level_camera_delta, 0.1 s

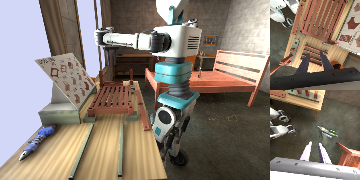R 269 172 1422, 0 100 0, -16 0 99, 30. L -199 178 1092, 0 100 -1, -84 0 -54, 44. Base. Camera 425, 0 36 93, 100 -1 0

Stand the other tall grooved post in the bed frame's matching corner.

R500500500500500500500 L541508544501469500500 B500500500
